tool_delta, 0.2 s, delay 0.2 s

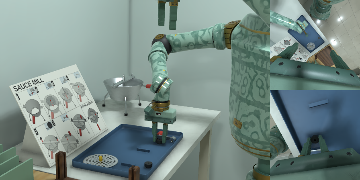R 102 589 1537, 0 100 0, -93 0 37, 26. L 105 141 1405, 0 100 0, 23 0 -97, 110. Base. Camera 612, 0 25 97, 100 -1 0

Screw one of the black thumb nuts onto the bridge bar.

R500500493500500500474 L500500500 B500500500
